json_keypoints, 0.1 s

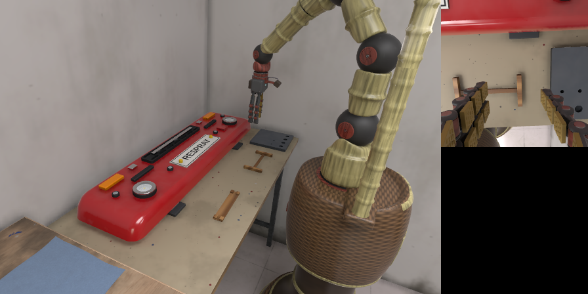R 447 -245 995, 1 0 -100, 0 -100 0, 68. Base. Camera 69 958 1471, 37 -81 -46, -90 -43 3
{"arm": {"points": [445.6, -244.7, 1114.7, 446.3, -200.9, 994.7, 446.7, -288.6, 994.8]}, "base": [0.0, 0.0, 0.000]}

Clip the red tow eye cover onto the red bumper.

{"arm": {"points": [421.4, -244.7, 1117.0, 420.9, -200.9, 997.0, 421.3, -288.6, 997.1]}}
